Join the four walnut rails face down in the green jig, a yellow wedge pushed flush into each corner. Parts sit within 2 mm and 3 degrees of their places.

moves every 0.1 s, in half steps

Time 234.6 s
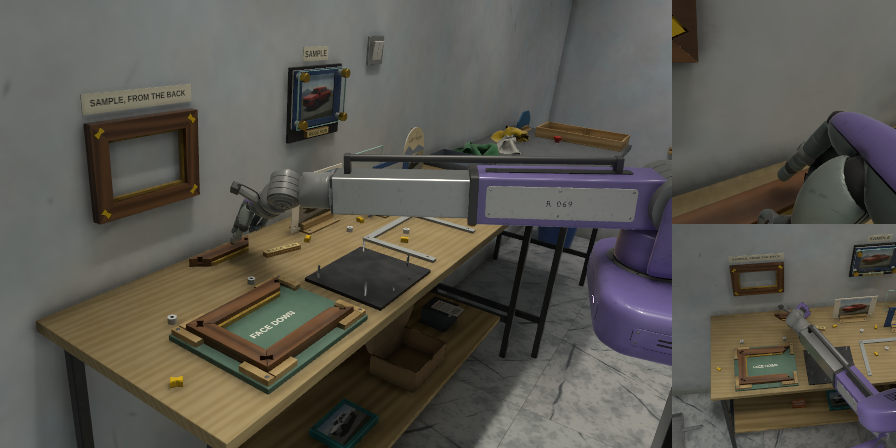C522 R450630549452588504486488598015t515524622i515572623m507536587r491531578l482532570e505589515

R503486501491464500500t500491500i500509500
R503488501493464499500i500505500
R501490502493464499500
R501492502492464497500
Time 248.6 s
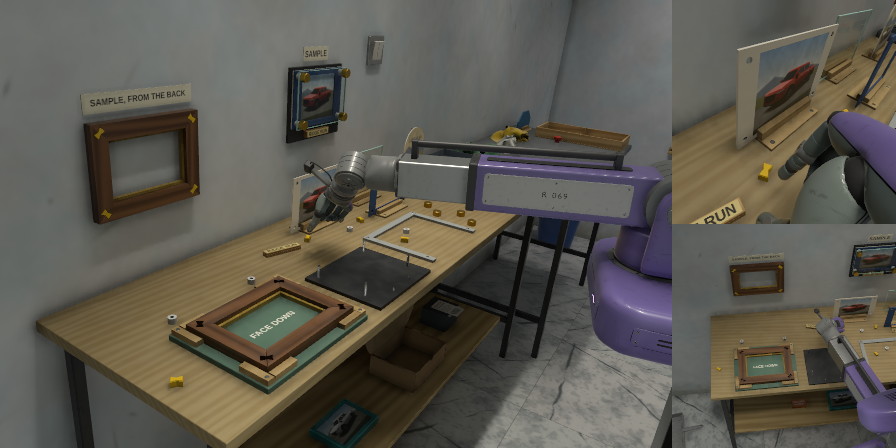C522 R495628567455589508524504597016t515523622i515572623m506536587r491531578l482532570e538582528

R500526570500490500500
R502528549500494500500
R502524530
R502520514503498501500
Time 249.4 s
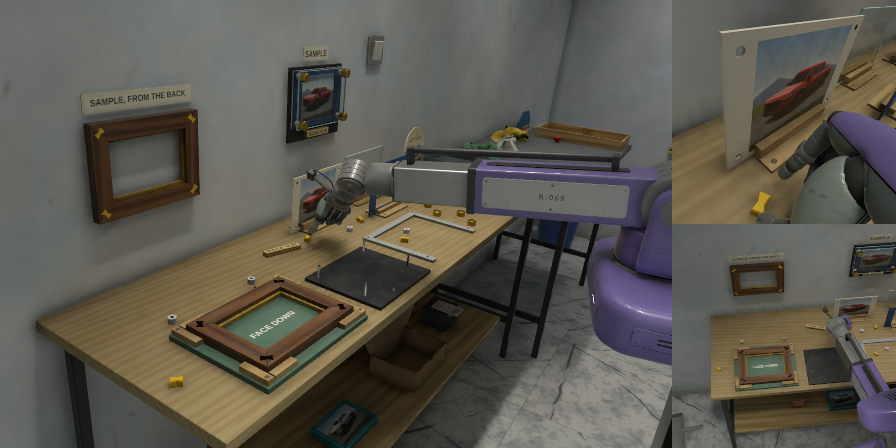C522 R495635579454589506518503598017t515523622i515573623m506536587r491531578l482532570e539589538

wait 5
R502498499
hold
hold
R503498501
hold
R498500501
R494504501
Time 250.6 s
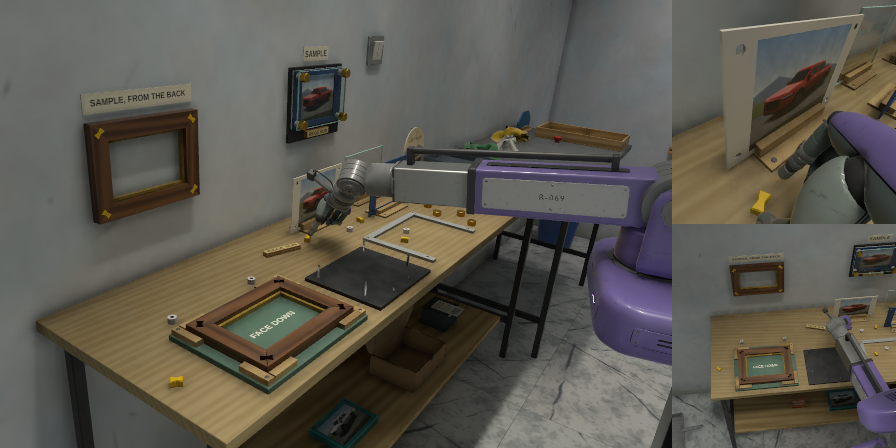C522 R495635579454589506518503598017t515523622i515573623m506536587r491531578l482532570e539589538

R492506501497500499500
R493506503
R495506502
R496506502
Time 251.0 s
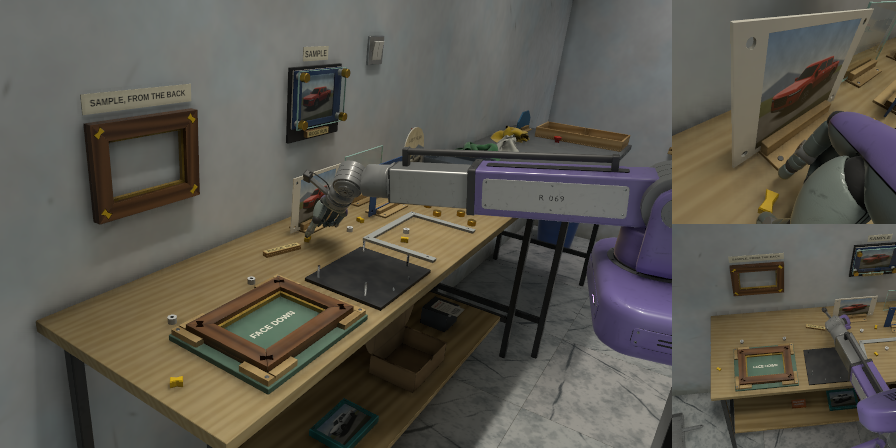C522 R493637579455589505518504598017t515523622i515573623m506536587r491531578l482532570e537590539

R496506500
R496506502
R498506501
R501506502
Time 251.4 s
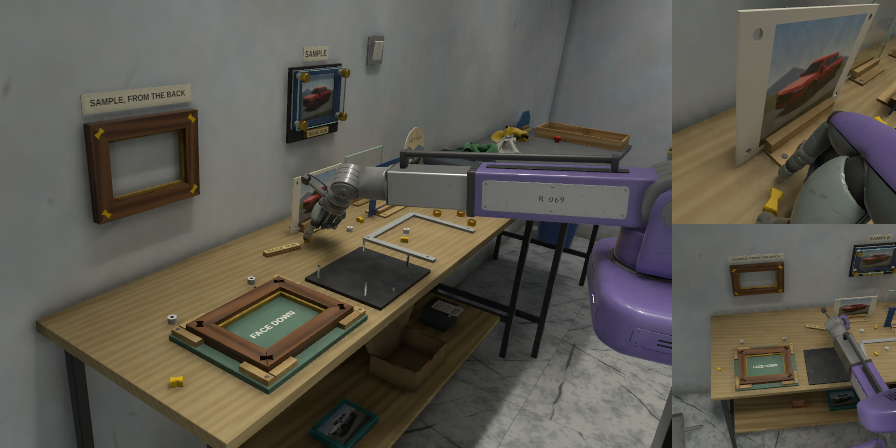C522 R492639579455589505518504598017t515523622i515573623m506536587r491531578l482532570e536591539

R502506499
R502508499
R500510500
R501510502
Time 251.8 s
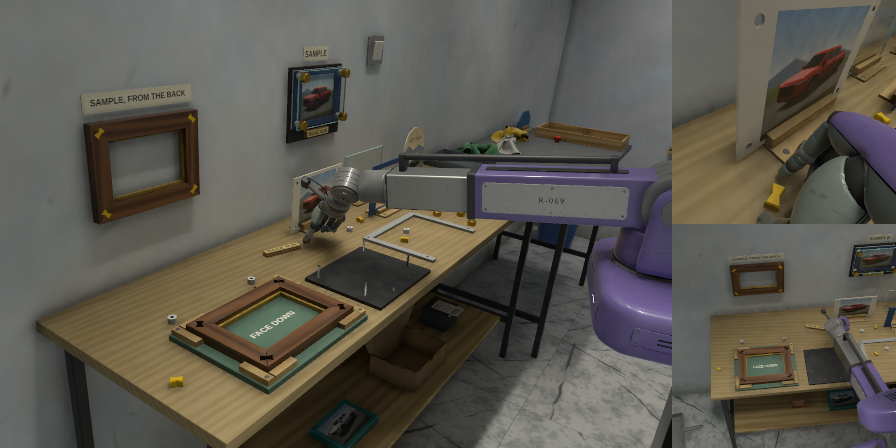C522 R492641579455589505518504598017t515523622i515573623m506536587r491531578l482532570e536593539

R503506501
R503504501
hold
R502498499
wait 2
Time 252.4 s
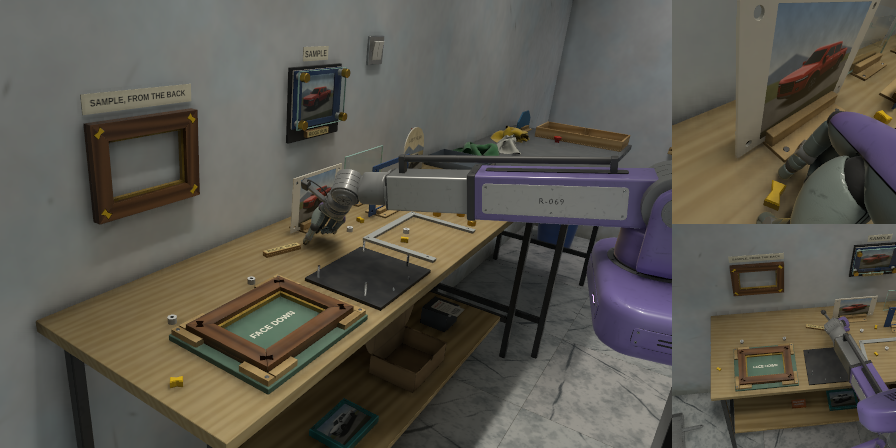C522 R492642579455589505518504598017t515523622i515573623m506536587r491531578l482532570e536594539

R501498502
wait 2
Ri500498500
R502496499t500504500i501491499
R502494499t500508500i501490499
Rt499510500i500494499
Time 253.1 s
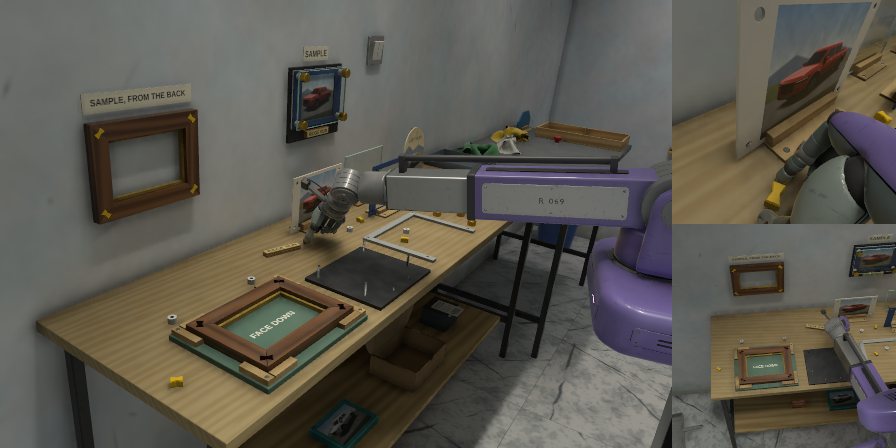C522 R492641579455589505518504598009t515526622i516565623m506536587r491531578l482532570e536593539

Rt500504500
Rt500504500
Rt500502499m500500499l501501500
Rt501506498i501496500m500498496r500499496l501500497
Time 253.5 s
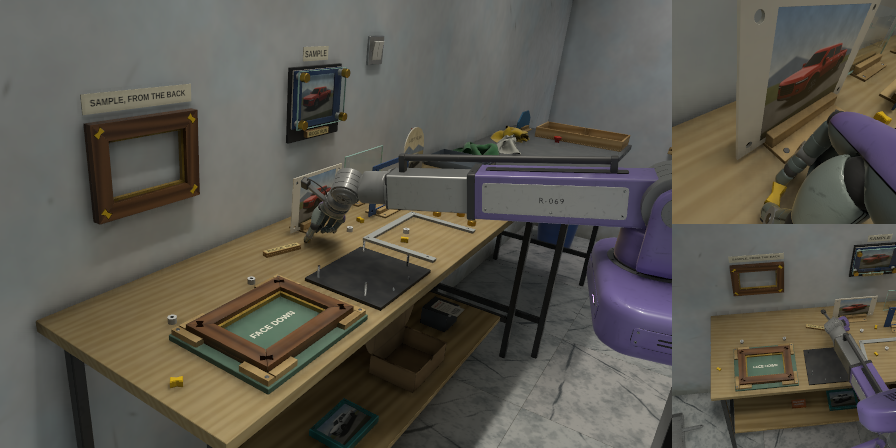C522 R492641579455589505518504598004t515532622i515565622m506536587r491531578l482532570e536593539

Rm500498496l502499496
Ri501494499m500498496r500499496l502499496
R503492501t500506498i501492498m500498496r500499496l502499496
R503484501t500507498m500498496r500499496l501499496
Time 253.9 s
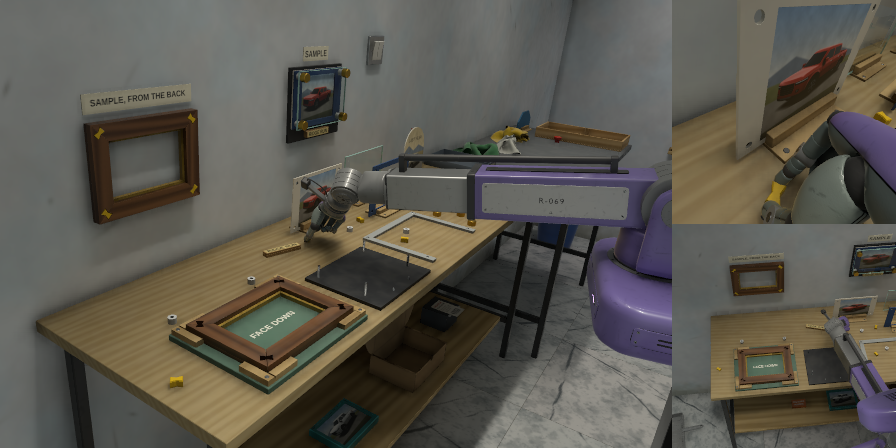C522 R492641579455589505518504598001t515532622i516563622m506534582r492530574l483531565e536593539

R501470497500498500500m500499496r500499496l501500497
R499456494m501499496r500499496l501500497
R492446477500498500500m501499496r500499496
R484442455500496500500
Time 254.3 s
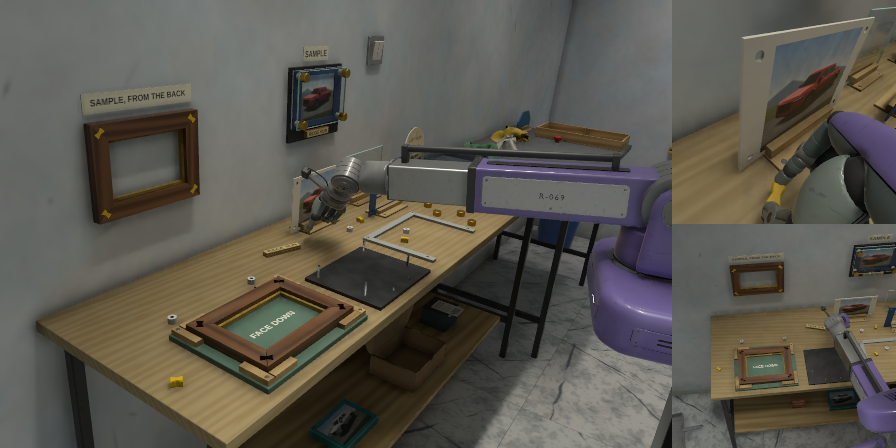C522 R491633577455589504517504598000t515532622i516563622m507532577r492529569l484530561e536586538

R475448428500494500500t501508498m500500497r500500496l500501499
R468456409500492500500
R464470400500490500500
R462476394498490501500m500500498r500500497
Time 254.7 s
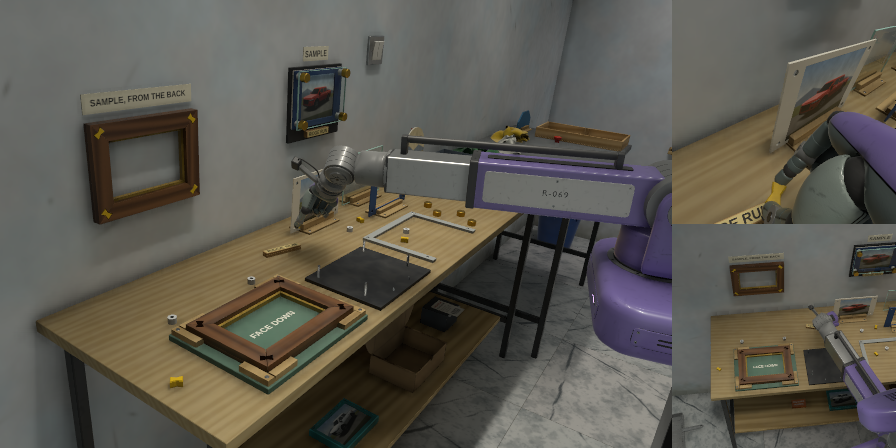C522 R485624560455589502512503599000t515533622i516563622m507532574r492529567l483531559e532579524

R463482396498490501500
R464486394498490501500
R464490394500490500500
R462492394500490500500
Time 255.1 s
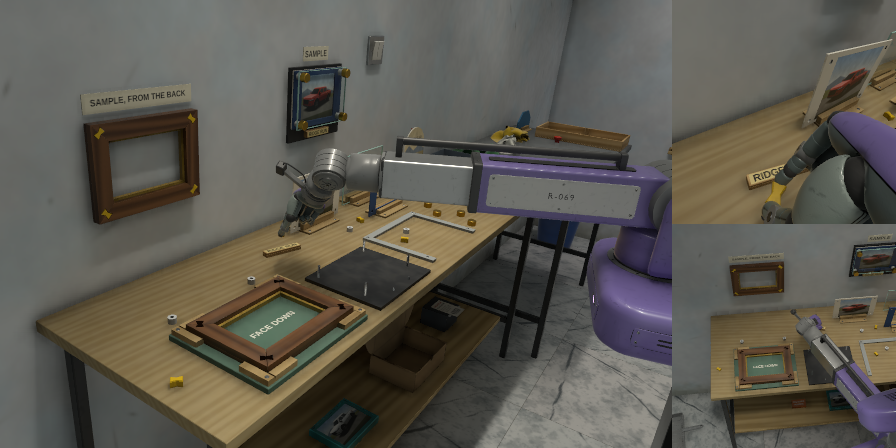C522 R477622539455589499506504600000t515533622i516563622m507532573r492529566l483531559e526577507

R462494394498490501500
R463494396498490501500
R464496394498490501500
R464496395500490500500
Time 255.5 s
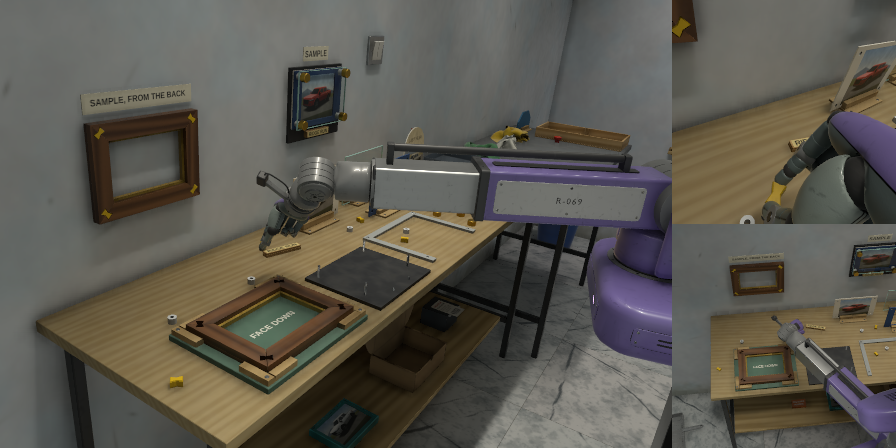C522 R470621520455589497500504600000t515533622i516563622m507532573r492529566l483531559e520576491

R462498394498490501500
R463500396498490501500
R463502396498490501500
R464504395500488500500
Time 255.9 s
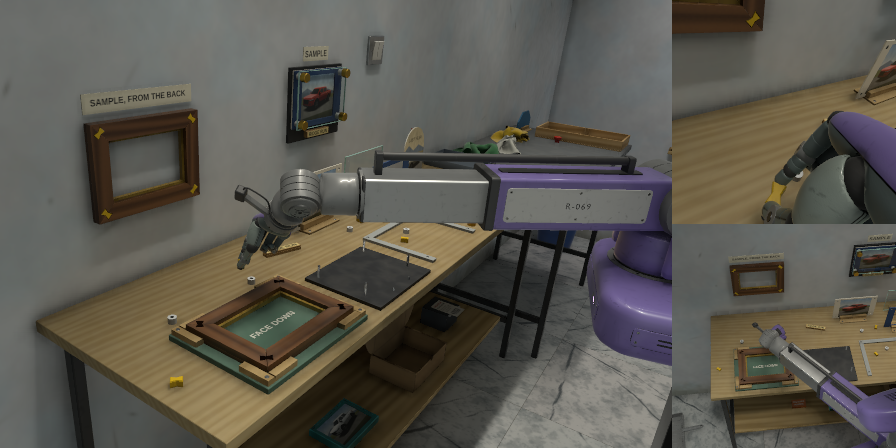C522 R461621495455589493493504600000t515533622i516563622m507532573r492529566l483531559e514577474

R463506396500488500500
R463510396498490501500
R466514404498492501500
R472518416498492501500t502507498r499501498
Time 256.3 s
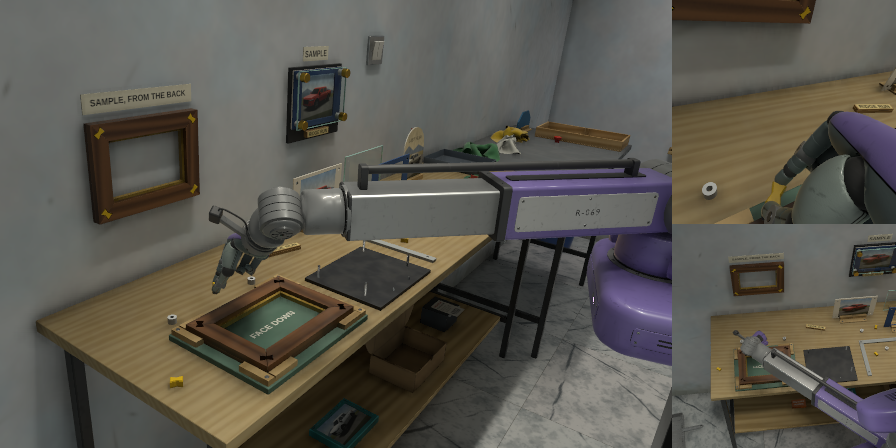C522 R453624474456589490486504599000t515533622i516563622m507532573r492529566l483531559e507579457

R478522435498494501500
R486526454498494501500
R492524473
R497518488
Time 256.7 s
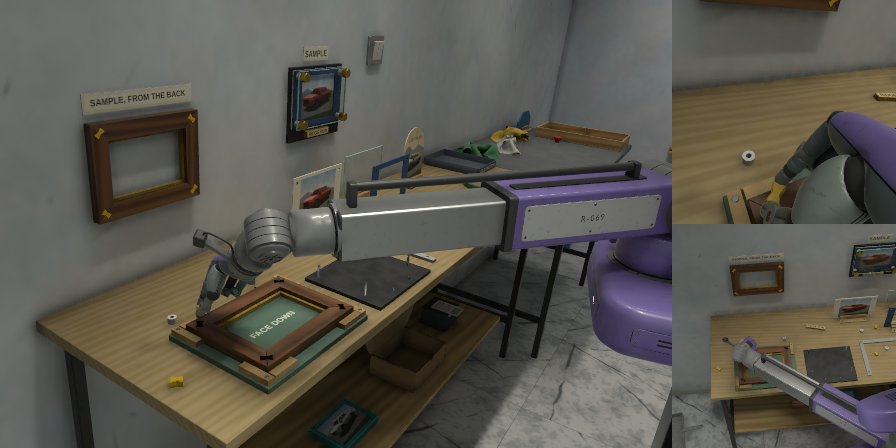C522 R449629463456589488482504598000t516532622i516563622m507532573r492529566l483531559e504583449

R501512497
hold
hold
hold
hold
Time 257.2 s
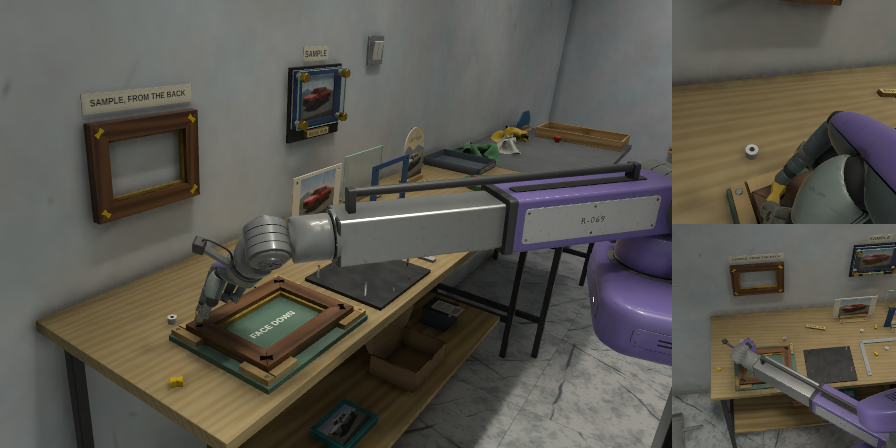C522 R449631463456589488482504598000t516532622i516563622m507532573r492529566l483531559e504585449

hold
R502496504
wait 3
R503498501
R503502503
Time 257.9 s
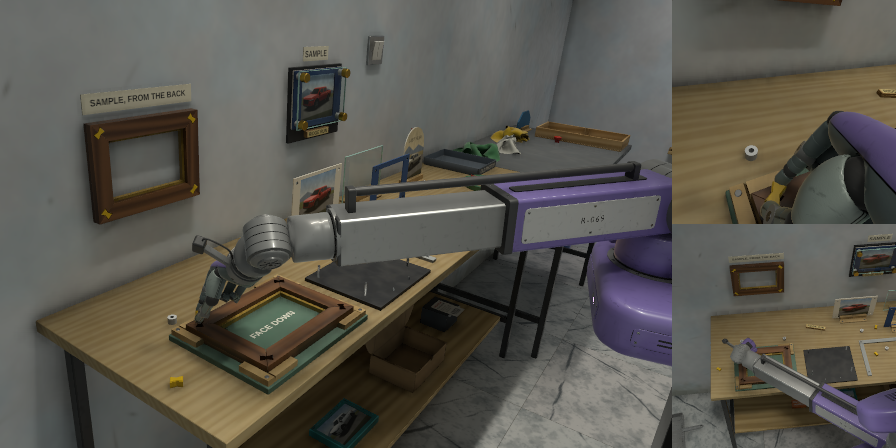C522 R449631463456589488482504598000t516532622i516563622m507532573r492529566l483531559e504585449

R503504503
R503506503
R503504501
R501504502
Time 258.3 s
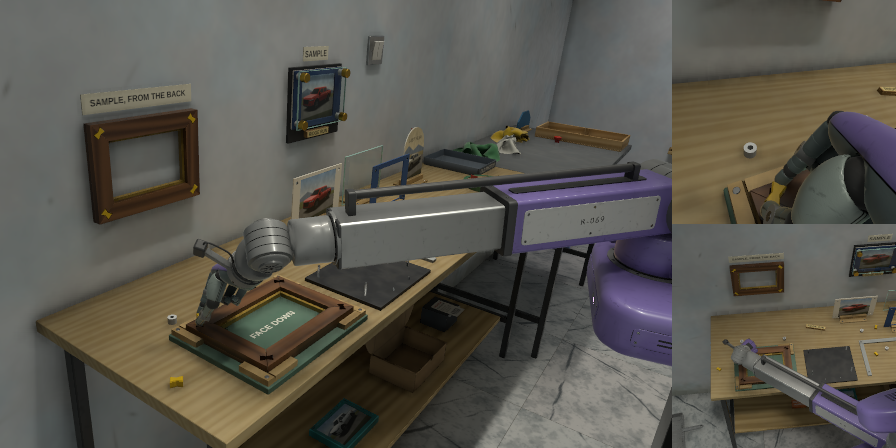C522 R449633463456589488482504598000t516532622i516563622m507532573r492529566l483531559e504586449

R500502500
R503502501
R503502501
R503502501
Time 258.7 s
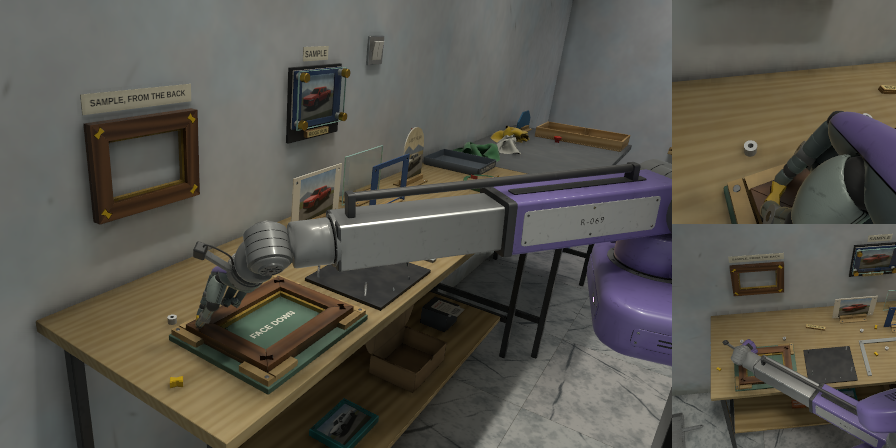C522 R449634463456589488482504598000t516532622i516563622m507532573r492529566l483531559e504587449

R501502502
R503502501
R503498501
hold
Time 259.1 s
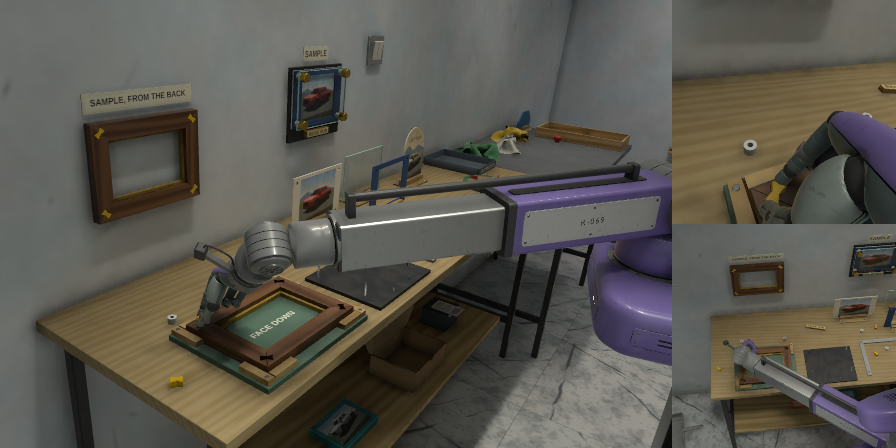C522 R449634463456589488482505598000t516532622i516563622m507532573r492529566l483531559e504587449

hold
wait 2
Rt499507498
hold
Rt499503499i500497500r500500499l501500500
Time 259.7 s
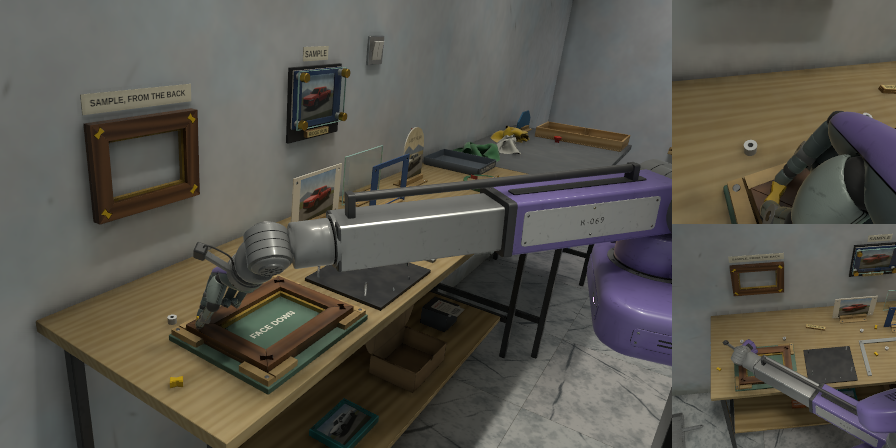C522 R449634463456589488482505598000t516532622i516563622m507532573r492529566l483531558e504587449

R501498502501502502500t501500500i500501500r500500501l500501500
Rt500499500r499500500l500500501
Rr500500499l500500501
R503496501t500498500i500500499r500500499
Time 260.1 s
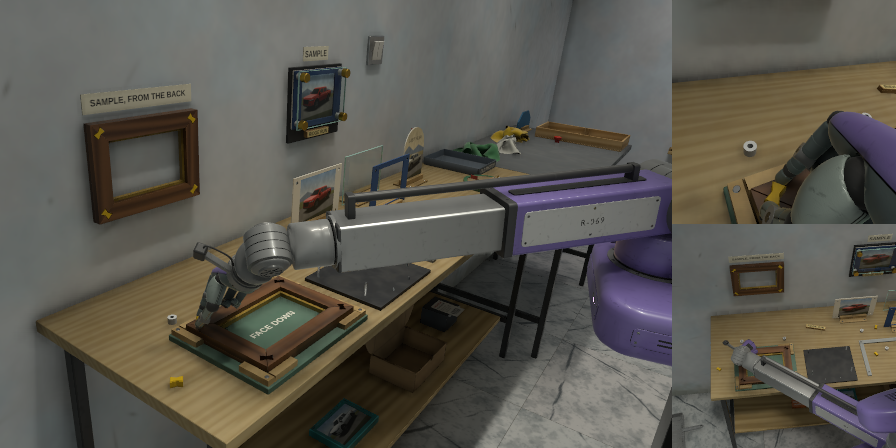C522 R449634463455589489483504598002t516532622i516565623m507532573r492529566l482531559e504587449

R502494499t500498500i500501500l501500500
Rt500495500i500504500
R501496502t500495500i500505500m500500502r500500502l500500502
Rt500494500i500506500m500501503r500501504l500500505
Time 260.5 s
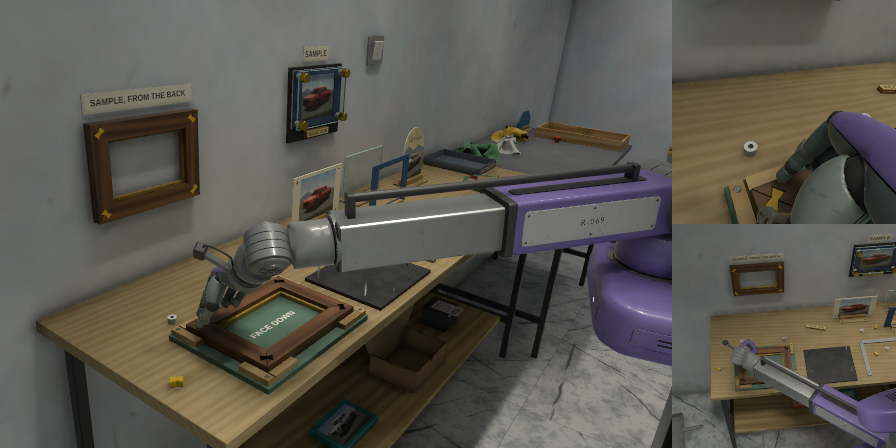C522 R449633463455589489483504598009t516526622i516569623m507532574r492529568l482531559e504587449

Rt499496500i499504500m499503510r500501505l500500509
Rr499502505l500500505
R502496504502500499500r499501503l500501504
R500492511504500500500m500501503r500501503
